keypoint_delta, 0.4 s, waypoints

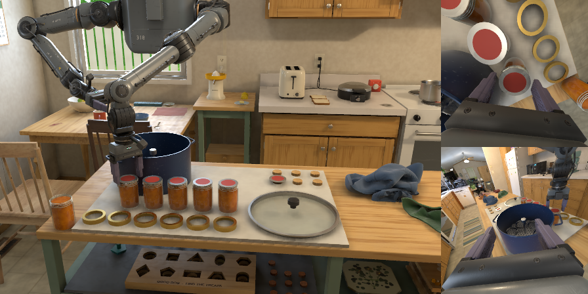R -436 392 1567, 82 21 -53, -54 0 -84, 84. L -313 544 1207, 1 100 0, -76 0 -65, 75. Base. Camera 665, 0 34 94, 100 0 0

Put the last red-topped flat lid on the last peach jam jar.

L500466499501500501501499501 B500500500
